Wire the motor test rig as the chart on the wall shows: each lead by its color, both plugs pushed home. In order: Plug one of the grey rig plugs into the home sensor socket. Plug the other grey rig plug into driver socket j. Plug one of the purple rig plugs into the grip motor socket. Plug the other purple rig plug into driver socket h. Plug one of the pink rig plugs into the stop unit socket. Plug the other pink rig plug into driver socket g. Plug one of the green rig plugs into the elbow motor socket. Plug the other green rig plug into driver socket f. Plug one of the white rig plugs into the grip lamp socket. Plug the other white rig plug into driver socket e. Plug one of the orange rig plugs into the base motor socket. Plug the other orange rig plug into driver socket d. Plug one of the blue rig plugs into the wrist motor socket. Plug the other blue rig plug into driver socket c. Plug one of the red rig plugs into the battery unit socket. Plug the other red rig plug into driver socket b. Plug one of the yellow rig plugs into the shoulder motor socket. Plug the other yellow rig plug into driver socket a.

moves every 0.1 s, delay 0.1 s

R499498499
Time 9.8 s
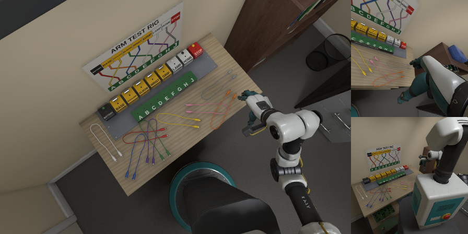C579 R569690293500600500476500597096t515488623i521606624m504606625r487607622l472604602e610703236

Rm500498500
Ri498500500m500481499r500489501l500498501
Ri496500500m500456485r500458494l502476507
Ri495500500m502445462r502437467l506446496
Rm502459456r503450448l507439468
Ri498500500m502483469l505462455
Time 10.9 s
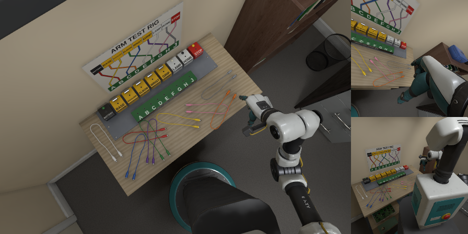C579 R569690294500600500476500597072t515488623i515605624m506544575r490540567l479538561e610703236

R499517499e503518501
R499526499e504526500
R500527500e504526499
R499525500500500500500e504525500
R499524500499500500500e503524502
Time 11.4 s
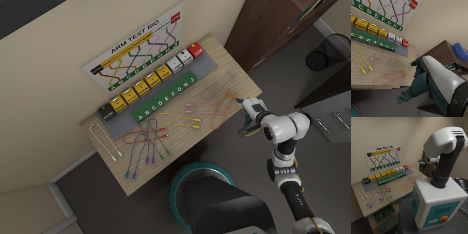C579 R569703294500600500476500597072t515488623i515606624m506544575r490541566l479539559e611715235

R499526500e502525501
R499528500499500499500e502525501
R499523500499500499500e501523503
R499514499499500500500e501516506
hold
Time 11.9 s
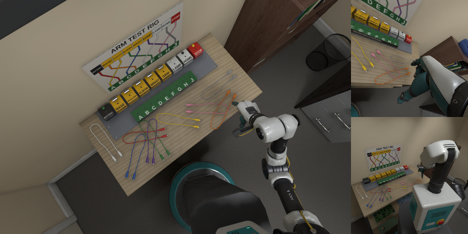C579 R569716294500600498476502597072t515488623i515606624m506544575r490541566l479539559e611727236

hold
hold
hold
hold
hold
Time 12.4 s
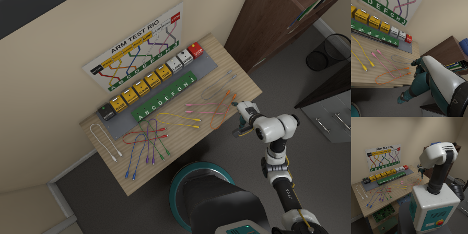C579 R569715294500600498476502597072t515488623i515606624m506544575r490541566l479539559e611727236

hold
R498499499
R497499498500501501500
R496500498499501503500
R496500497499501504500
R495500497499501505500
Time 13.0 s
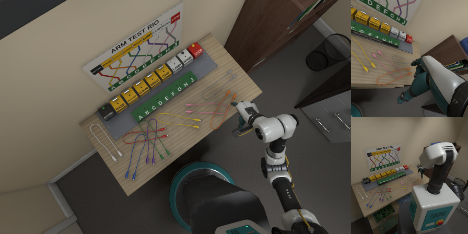C579 R568716294497600497477503597072t515488623i515606624m506544575r490541566l479539559e611727236

R494500497499502505500
R493500497498503507500
R492500496497503508500
R491500495497503509500
R490500495497504509500
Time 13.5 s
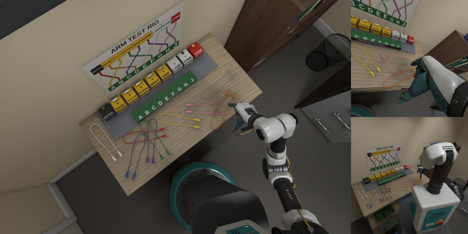C579 R564716292484598493481504598072t515488623i515605624m506544575r490541566l479539559e613728235

R490500494496504510500
R489500493495505512500
R489499493494505513500
R489498493493506514500
R488498492492506515500
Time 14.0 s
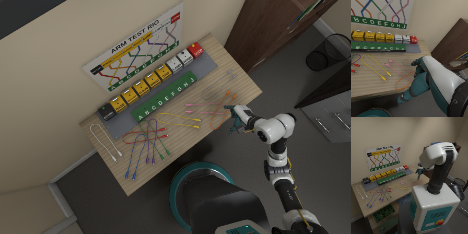C579 R558716289463592487488509599072t515488623i515606624m506544575r490541566l479539559e615729233

R487498491491506515500
R487496490490507516500
R488494490489508517500
R489494490487508518500
R489493490486508518500
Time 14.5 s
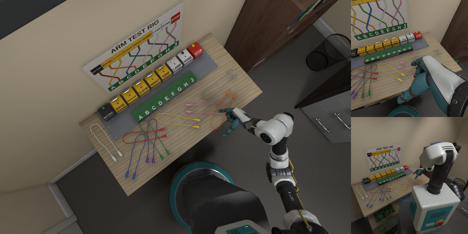C579 R551714285436574478496525597072t515488623i515606624m506544575r490541566l479539559e618731230

R489491489484508519500
R491490489482509519500
R492488489480509520500
R493487490478510520500
R495486491476510520500
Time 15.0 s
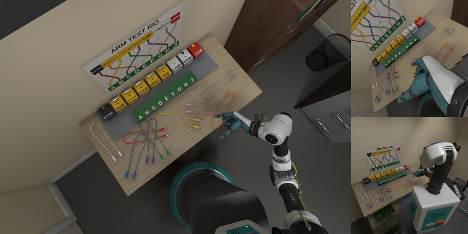C579 R546708280412538472497555584072t515488623i515606624m506544575r490541566l479539559e622732226

R497485492474510520500
R499484493472510521500
R500483494470510521500
R502483495468509520500
R505483497467508520500
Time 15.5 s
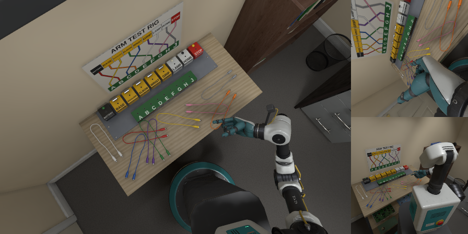C579 R545698277402491481483586549072t515488623i515606624m506544575r490541566l479539559e627733222

R507483500465508520500
R509483501462508520500
R511483503460507520500
R514484504459506521500
R516484506457504522500
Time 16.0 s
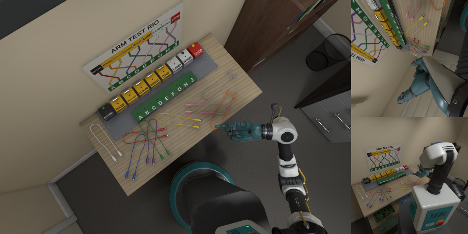C579 R551689280412455514453588491072t515488623i515606624m506544575r490541566l479539559e632733217

R518484507454502523500
R521483508453499525500
R522484509455496526500
R524484509457494527500
R524483509462492528500
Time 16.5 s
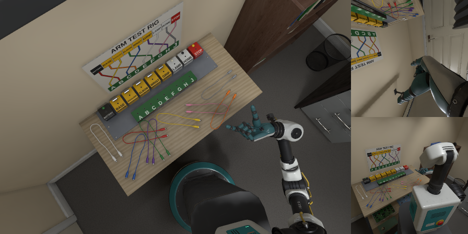C579 R564681286433448553428529437072t515488623i515606624m506544575r490541566l479539559e636734212

R525483509467491529500
R526483510473491530500
R528485510478491531500
R529487511482491531500
R530490511485492531500
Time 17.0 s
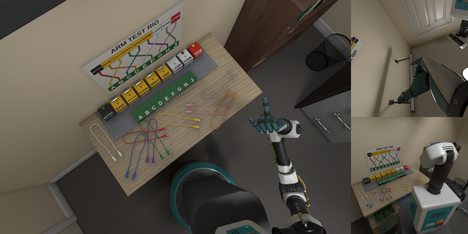C579 R579674292449447568444460427072t515488623i515606624m506544575r490541566l479539559e632737208

R532494513487494532500
R534500514487495533500
R533505515488496532500
R532510515489496531500
R532515516488496531500
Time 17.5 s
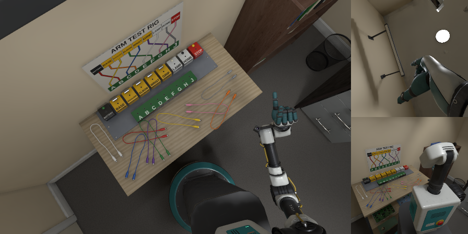C579 R597675300472442577485424437072t515488623i515606624m506544575r490541566l479539559e623741205

R531521516488496531500
R528525514488495530500
R525527513489494529500
R523529511489493528500
R521530510489492527500
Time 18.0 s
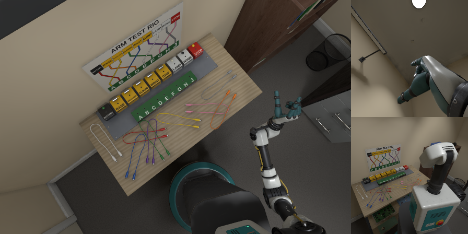C579 R613689309491450586534417455072t515488623i515606624m506544575r490541566l479539559e616744201

R519530507490491526500
R516529505492490526500
R514529504493489526500
R512527502494489525500
R511525501495488524500
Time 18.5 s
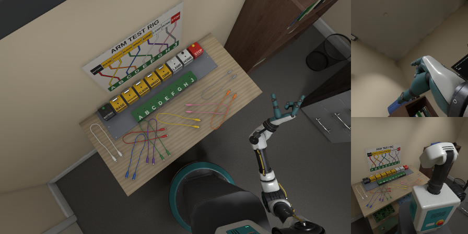C579 R621705312495459591575438476072t515488623i515606624m506544575r490541566l479539559e616744196

R509523500496488524500
R507522499496488523500
R505520498497488522500
R504519497497488522500
R502518497498489522500
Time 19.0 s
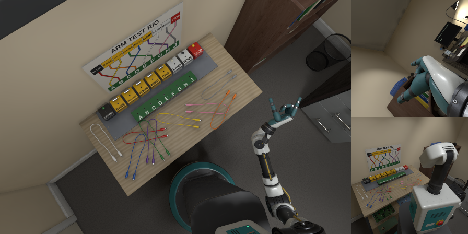C579 R625717312491461592596473498072t515488623i515606624m506544575r490541566l479539559e621744191

R500517497498489521500
R499516497498490520500
R498515496498490519500
R497513496498491518500
R496512496498492518500
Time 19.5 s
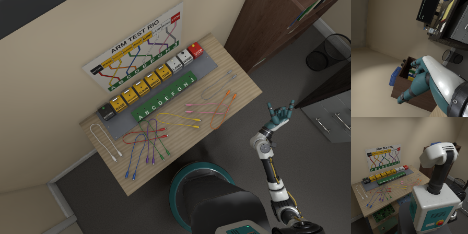C579 R625726310489460591598509516072t515488623i515606624m506544575r490541566l479539559e627743187

R495512495498492517500
R494512495498493516500
R494510495498493515500
R494509495498494514500
R494508496498494513500
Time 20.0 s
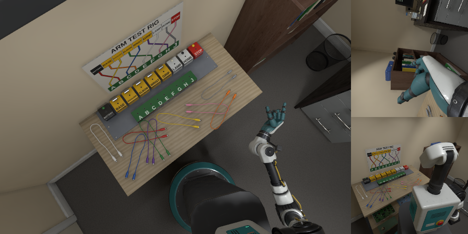C579 R622732308489460591589537527072t515488623i515606624m506544575r490541566l479539559e631741184

R493508496498495512500
R493507495498496511500
R494506495498496510500
R494504496499496509500
R495504497499497508500
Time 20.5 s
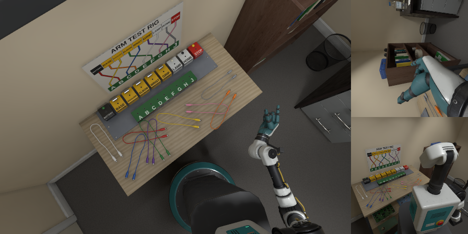C579 R619736306490460591578554532072t515488623i515606624m506544575r490541566l479539559e634740182

R495503497499497507500
R496503497499498506500
R496502497499498505500
R497501498499499503500
R498499499499499502500
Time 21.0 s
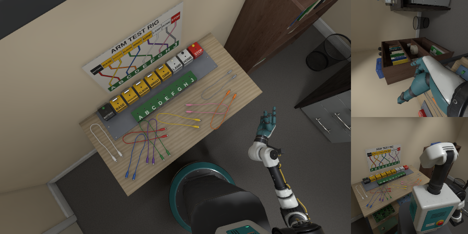C579 R618738305491461592571562533072t515488623i515606624m506544575r490541566l479539559e635740181

R498499499
hold
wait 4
R499498500
R498497500
hold
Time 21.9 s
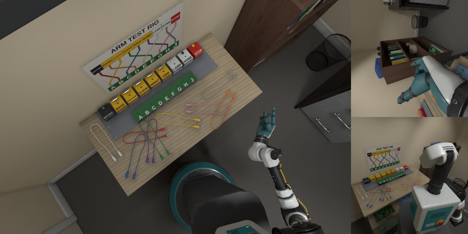C579 R617738304491461592570563533072t515488623i515606624m506544575r490541566l479539559e635739181

hold
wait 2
R498497500501499499500
R496495502501497497500
R492491504502495493500
R489486507502492490500
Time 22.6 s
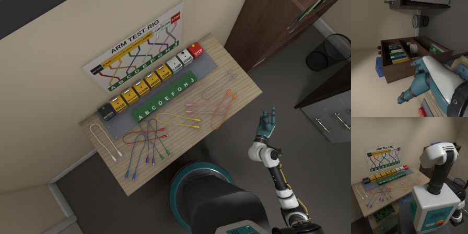C579 R616737305488461591571561536072t515488623i515606624m506544575r490541566l479539559e636739182

R484483508503490486500
R480480508505488483500
R476478507506486479500
R472476506507484476500
R469476504509483472500
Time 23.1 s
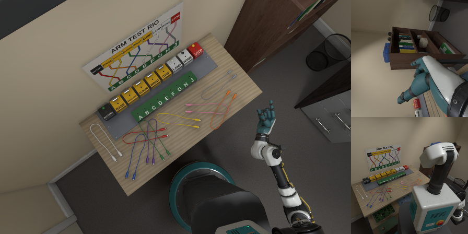C579 R606728309458462583576535554072t515488623i515606624m506544575r490541566l479539559e640737185

R466477500511482470500
R464479496512481468500
R462482492514481466500
R461486488517480463500
R463491484518480463500
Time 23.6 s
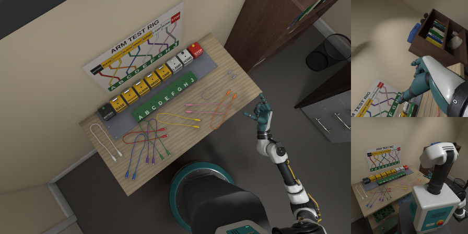C579 R586719306419483556559481579072t515488623i515606624m506544575r490541566l479539559e646733190

R466496479520480463500
R469500476521479463500e515488511
R473505474522479463500
R479508473524479465500
R485513472524479467500
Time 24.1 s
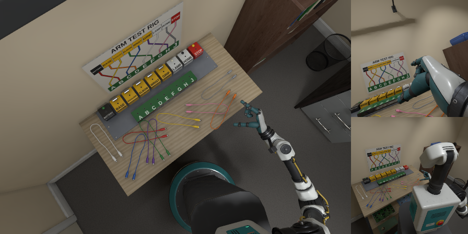C579 R571721294408528526500432573072t515488623i515606624m506544575r490541566l479539559e653727195

R491516472524478469500
R497517473523478470500
R502518474522478473500
R507517476521478476500
R511516480519479479500
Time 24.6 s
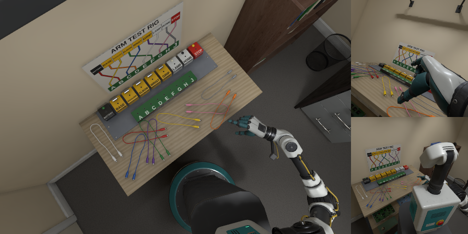C579 R570732280425565513440426530072t515488623i515606624m506544575r490541566l479539559e659721199

R513514482516481481500
R514513485514483483500
R513510487512484486500
R512508489510486489500
R510506491507489491500
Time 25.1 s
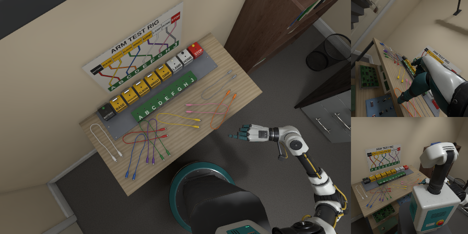C579 R578740272444582513417445489072t515488623i515606624m506544575r490541566l479539559e663716202

R508504494505492493500
R504501497503495496500
R501500499
hold
R499499499
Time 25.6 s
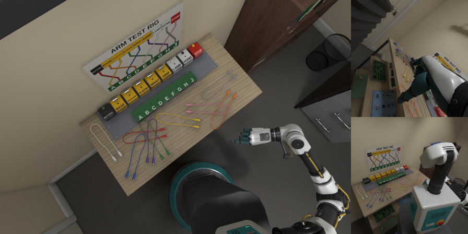C579 R581742270449585513415453477072t515488623i515606624m506544575r490541566l479539559e663715203

hold
hold
R510506498500499496500t500508502i500493502
R522515496499497493500t500512501i500489501
R534524494498495489500t500512501i500488501
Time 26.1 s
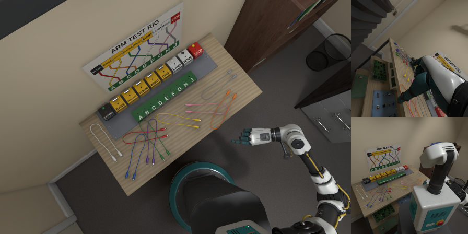C579 R584744269452587512414455477066t515492624i515601625m506544575r490541566l479539559e665712202

R540528493497494486500t500510498i500488495
R536524494497494487500t500509493i500488488
R526517495498495490500t500512485i500487483
R515510497499497494500t501511484i501490487
R508505498500499496500t501511489i501490494
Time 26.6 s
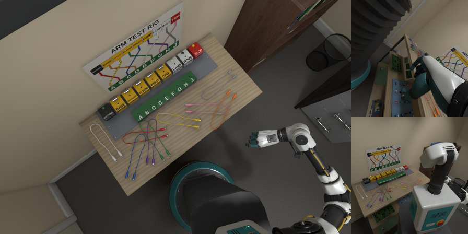C579 R601756266468595505409471470034t516512614i516578611m506544575r490541566l479539559e668709202

Rt501512495i501490499
R500499500500500499500i501495500
R499499500t501508499i501495500
Rt500498499i501497499m500500499r500500499
Rt500505498i501490496m500500497r500500497l500501498
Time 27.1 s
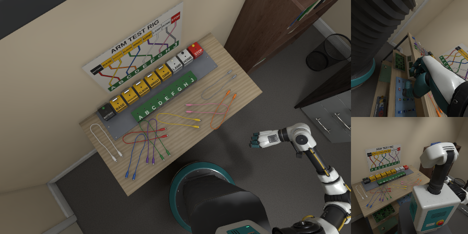C579 R603757266470595504409473470015t517526606i517568608m506544575r490541566l479539559e668709202

Rt500500501i500498500m501500500r500499500l501500500
Rt500502501m500500501r500500501 B500499502
Rt500501500i500499501m500500501r500500501l500500501 B499496507
Rt500501500i499501501m500500501 B497492513
Ri500501500 B496489519
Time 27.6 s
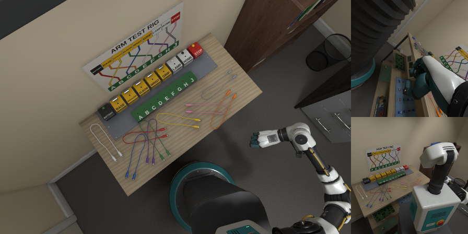C579 R602757267470595504409473469010t517528606i518563607m506544574r490540566l479539559e669709204

B496486524
Ri500501500 B495482530
B494479536
B493475542
B492472546
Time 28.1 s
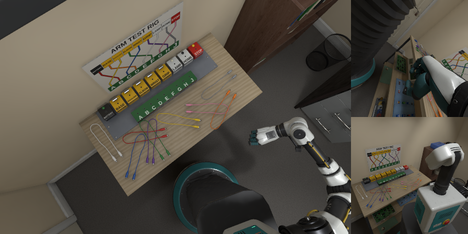C579 R601757271470595501413473459011t517528606i518565608m507544575r490540566l478539559e674709216

B491469551
B491468555
B491465559
B490462563
B490460568
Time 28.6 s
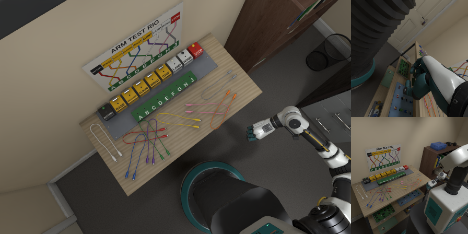C579 R597757277471595495423473443011t517528606i518565608m507544575r490540566l478539559e680709239

B489458571
B489456574
B489455576
B489453578
B488453579
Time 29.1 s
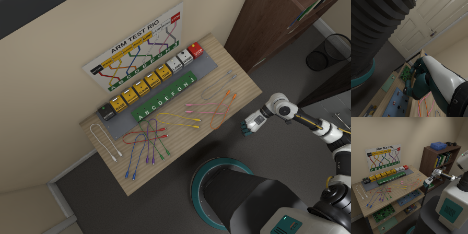C579 R590757285473595487441473424011t517528606i518565608m507544575r490540566l478539559e679709271

B488451582
B488451582
B488451582
B488452582
B488451582
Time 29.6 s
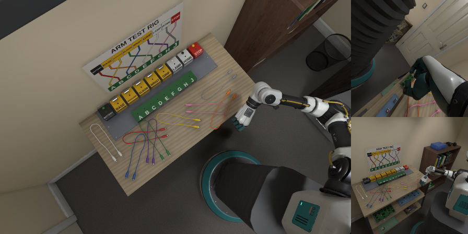C579 R580757291478595480466473410011t517528606i518565608m507544575r490540566l478539559e669709304

B488452580
B488453578
B488454578
B489456574
B489457571
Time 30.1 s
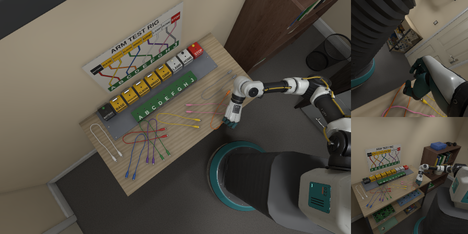C579 R569757294484595474493473404011t517528606i518565608m507544575r490540566l478539559e651709331

B490458569
B490461566
B490463563
B491467557
B492469553
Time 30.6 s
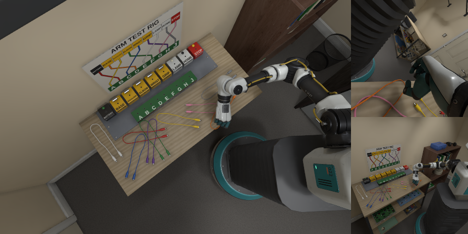C579 R559757293491595471516473405011t517528606i518565608m507544575r490540566l478539559e630709349

B492471549
R500499499 B492474544
B493477539
B495480533
B496484527
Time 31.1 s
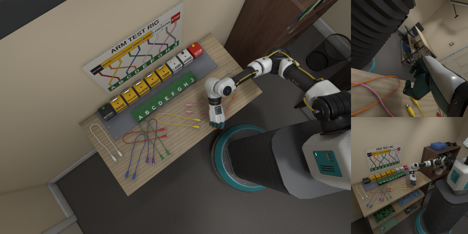C579 R553757292496595470532473409011t517528606i518565608m507544575r490540566l478539559e615709358

B496488522
B497491516
B498494509
hold
hold
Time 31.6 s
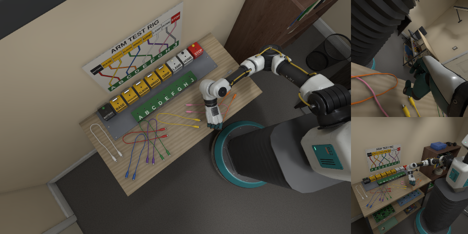C579 R551757291498595470537473411011t517528606i518565608m507544575r490540566l478539559e609709361

hold
R504497513502499499500
R508494530505497497500
R512491547509494494500
R514489555512491492500
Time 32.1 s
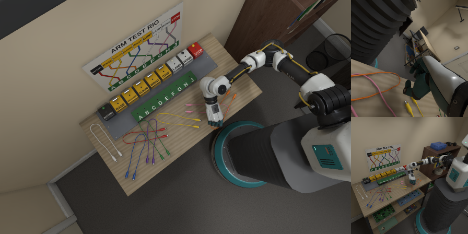C579 R553756299501597475539476411011t517528606i518565608m507544575r490540566l478539559e608696368

R514489558514490490500
R515490559515490490500
R516493559515490490500
R517495560515490490500
R518499560514490490500
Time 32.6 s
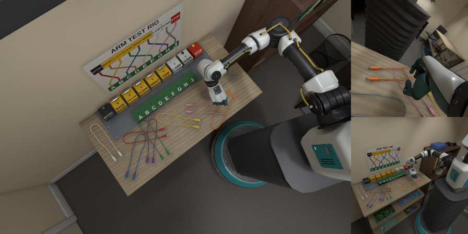C579 R561753330519598500551490415011t517528606i518565608m507544575r490540566l478539559e603673372

R520503559514491491500
R522510558513491491500
R523516554512492492500
R522520541509494494500
R518518528506496496500
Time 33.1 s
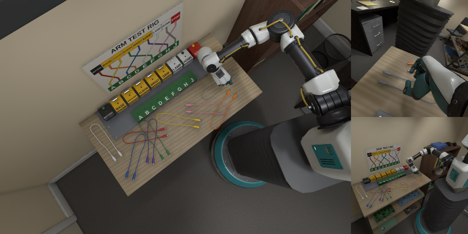C579 R571758360532592524562499422011t517528606i518565608m507544575r490540566l478539559e604673373

R512513515
R507507506
hold
hold
hold
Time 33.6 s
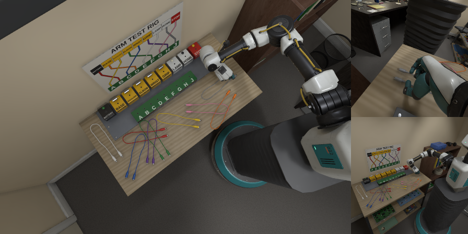C579 R575763366534590528564500423011t517528606i518565608m507544575r490540566l478539559e607678373

R499498499
R497498499
R496499499500499500500
R496498499
R498498499501499500500
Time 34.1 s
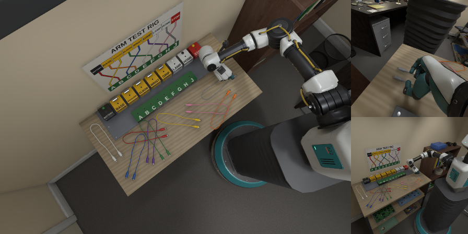C579 R573763366533590528565499424011t517528606i518565608m507544575r490540566l478539559e608684372

R499498499
hold
R501498499
hold
hold
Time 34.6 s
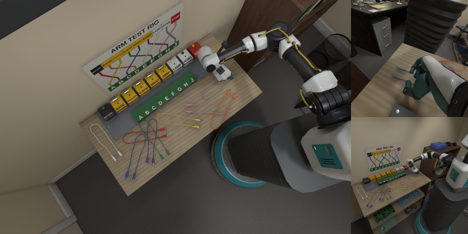C579 R573763366533590529565500424011t517528606i518565608m507544575r490540566l478539559e608685372

hold
B498500498
B495500494
B493500492
hold
